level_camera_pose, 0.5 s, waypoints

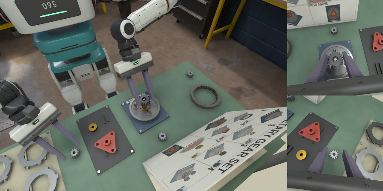R -268 537 167, 43 85 -30, -56 0 -83, 48. L -6 496 349, 25 88 -41, -85 0 -52, 48. Camera 591, -2 81 59, 100 2 0
R433634292543585470444500417048 L498624337525588459415500448048

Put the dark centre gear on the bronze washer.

L499630337525588459415500448038
